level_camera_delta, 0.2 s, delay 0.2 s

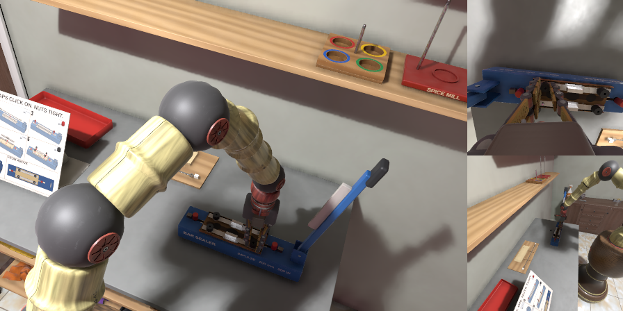R 151 984 697, -1 100 0, -98 -1 22, 20. Base. Camera 1081, 6 68 73, 100 -9 0

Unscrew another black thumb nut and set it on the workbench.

R500500500500462500489 B500500500
